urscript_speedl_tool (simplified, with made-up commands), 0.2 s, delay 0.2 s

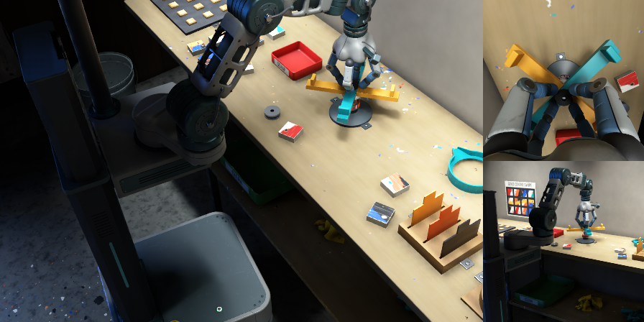R 211 1029 1280, 1 100 0, -93 1 36, 35, tips 0 -27 156, 27 0 156, 0 27 157, -27 0 157. Base. Camera 1961, -6 71 70, 100 9 0

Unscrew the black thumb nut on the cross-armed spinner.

speedl(in_tool([0.001, -0.002, -0.002, 0.03, -0.01, 2.20]), a=5)
rq_move(194)
set_thumb([0.000, 0.000, 0.000])
set_index([0.000, 0.000, 0.000])
set_middle([0.000, 0.000, 0.000])
set_ring([-0.007, 0.000, 0.005])
set_base([0.000, 0.000, 0.00])
